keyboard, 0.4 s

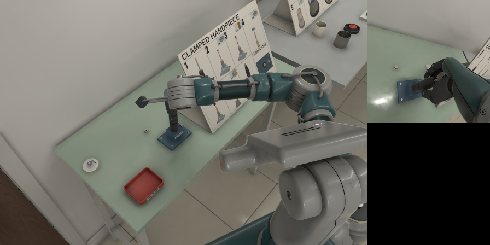R -53 747 648, 0 100 0, -19 0 98, 23, tips 15 28 124, 24 66 125, 6 66 125, -10 40 66, -21 39 59. Base. Camera 864, -2 77 64, 100 3 0

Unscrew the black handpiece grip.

> q16 x16 thumb -1 4 -1 index 0 -2 -1 middle 0 -2 -1 ring 0 0 -4 little 1 1 -3
